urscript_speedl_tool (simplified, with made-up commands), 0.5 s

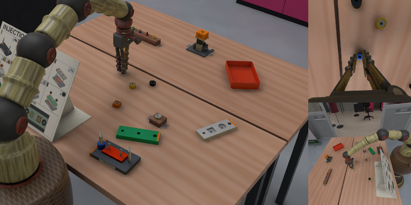R -84 1068 1661, 1 100 -1, -55 -1 -83, 18. Base. Camera 1100, 3 61 80, 100 -5 0

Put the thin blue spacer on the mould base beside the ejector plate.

speedl(in_tool([0.005, 0.004, -0.035, 0.00, 0.00, 0.00]), a=5)
rq_move(255)
set_base([0.000, 0.000, 0.000])
